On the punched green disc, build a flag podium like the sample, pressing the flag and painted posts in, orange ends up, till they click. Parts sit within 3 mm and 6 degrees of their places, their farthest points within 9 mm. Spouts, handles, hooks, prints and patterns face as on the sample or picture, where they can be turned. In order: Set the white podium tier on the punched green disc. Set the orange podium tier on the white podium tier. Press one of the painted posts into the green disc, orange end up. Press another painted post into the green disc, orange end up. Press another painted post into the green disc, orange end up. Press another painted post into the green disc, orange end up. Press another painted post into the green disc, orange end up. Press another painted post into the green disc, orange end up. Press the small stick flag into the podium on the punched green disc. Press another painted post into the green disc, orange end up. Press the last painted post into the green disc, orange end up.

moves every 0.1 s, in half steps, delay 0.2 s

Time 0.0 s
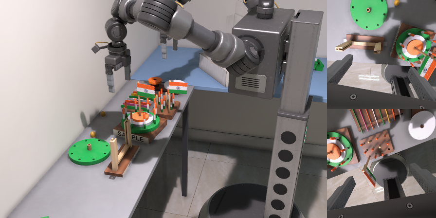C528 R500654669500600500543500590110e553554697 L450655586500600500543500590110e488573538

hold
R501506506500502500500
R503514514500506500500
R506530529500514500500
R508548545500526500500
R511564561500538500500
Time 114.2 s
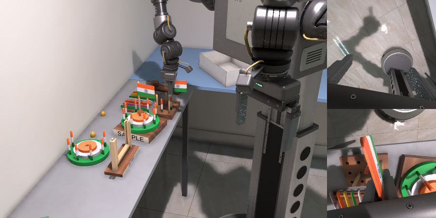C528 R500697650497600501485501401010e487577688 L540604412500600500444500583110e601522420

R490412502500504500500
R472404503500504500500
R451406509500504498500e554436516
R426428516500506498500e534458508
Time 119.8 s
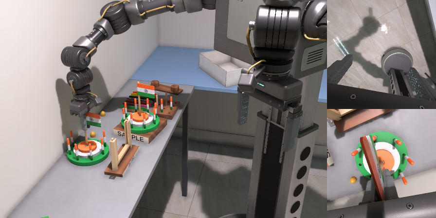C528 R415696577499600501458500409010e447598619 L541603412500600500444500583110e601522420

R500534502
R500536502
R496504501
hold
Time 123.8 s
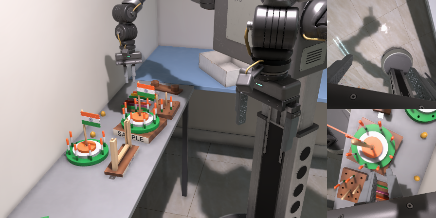C528 R458675640503597477401500487020e490574689 L540604412500600500444500583110e601522420

R600508542486554501500e631478538 L500500500
R591508538488546502500e623486526
R575518533490540502500e607500517
R549542521493536503500e577528510
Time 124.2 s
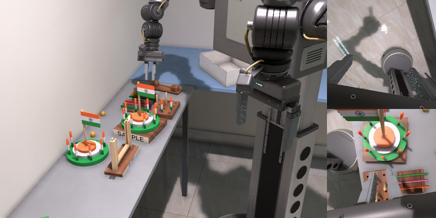C528 R479677649492595469404500527020e516569700 L540604412500600500444500583110e601522420

R525564514494530503500e554556504 Le500500500
R507568507494524503500e533564500
R501562506496520503500e530566496
R501556506496520503500e565590488
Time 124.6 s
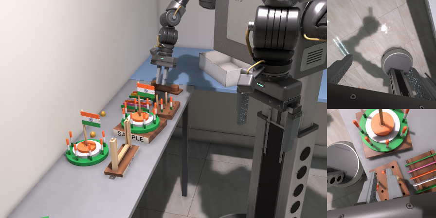C528 R488687653481593467413500549020e534574702 L541604412500600500444500583110e601522420

R500548502498514502500e578600481
R504536497498510500500e563586478
R502520498e530546486
R498506500
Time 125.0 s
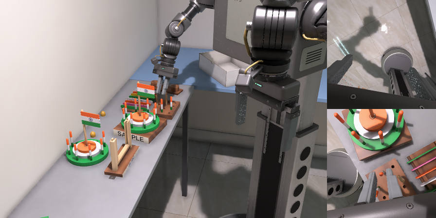C528 R488698654476591468419500559020e546592700 L540604412500600500444500583110e601522420

hold
hold
R502506500e511516494
R504516497e520534488
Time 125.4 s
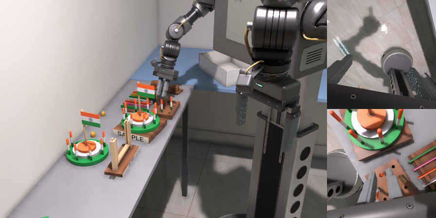C528 R488700653476592468420500560020e549598698 L540604412500600500444500583110e601522420

R504530497e528556478
R502540498e529564472
R500536498e521556474
R500526498e513536481
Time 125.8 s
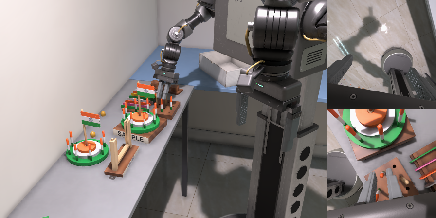C528 R489704653476591468420500560020e553604696 L541604412500600500444500583110e601522420

R500512500e506518491
hold
hold
hold
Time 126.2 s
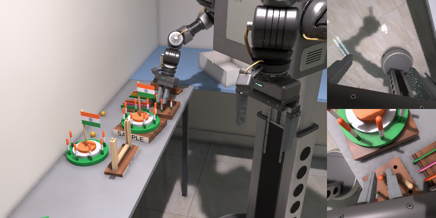C528 R489708653476591468420500560020e556613692 L540604412500600500444500583110e601522420

R500500500500500500480
hold
hold
hold
hold
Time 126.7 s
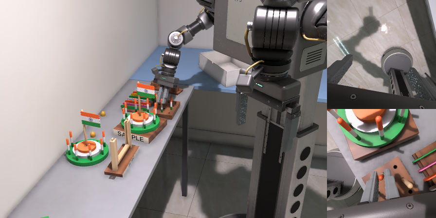C528 R489708653476592468420500560009e556613692 L540604412500600500444500583110e601522420

hold
R500498500
R500490500
R500480500
R500464500
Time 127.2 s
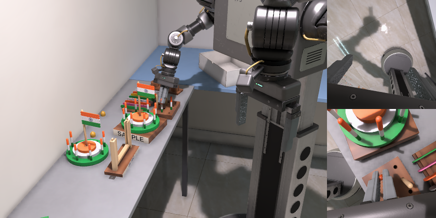C528 R489708653476592468420500560007e556613692 L540604412500600500444500583110e601522420

R498446500
R496424501500502500500
R488404502500506500500e484412532
R474396505498506500500e471404532
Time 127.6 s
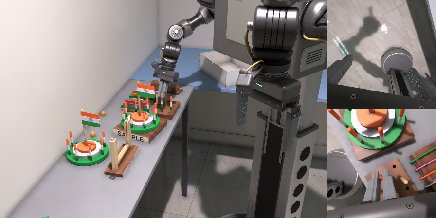C528 R489699653476592468420500561007e556607694 L540604412500600500444500583110e601522420

R455402508498506500500
R428430516500508500500
R408460521500508500500
R392484522500508500500
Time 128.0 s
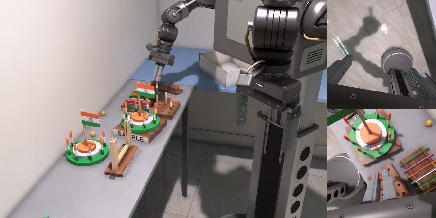C528 R482679655474592469423500564007e551590700 L541604412500600500444500583110e601522420

R386498521500510500500e406508499
R382506512500510502500e401514492
R384508497500510502500e398512487
R392512476502510500500e390506480
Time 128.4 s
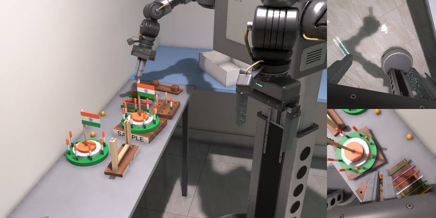C528 R460676659472591470428501569007e533587701 L540604412500600500444500583110e601522420

R400514454502510500500
R410516433500510502500e384482467
R424518421500510502500e374456457
R436520408500510500500e365444442
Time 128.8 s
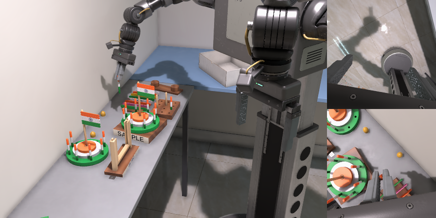C528 R437679652471592473433500574007e511589697 L540604412500600500444500583110e601522420

R447522402500510500500e370454427
R451522399500510500500e385472418
R452522397500510500500e399494417 Le500502500
R452526397500508500500e417520418
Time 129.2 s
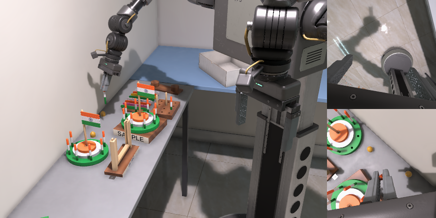C528 R424683633468592475438500579007e484579685 L540604412500600500444500583110e601522420

R454530399498508500500e430530422
R453534401498508500500e435540415
R454538405500508500500
R460544416500506500500
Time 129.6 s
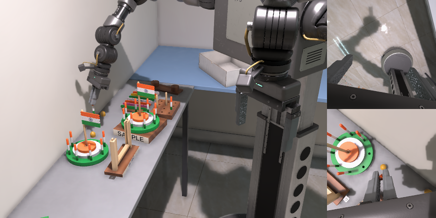C528 R414689612467592477443500582007e465581668 L540604412500600500444500583110e601522420

R467546431500504502500
R480542459
R492532481500502500500
R500518498500502500500
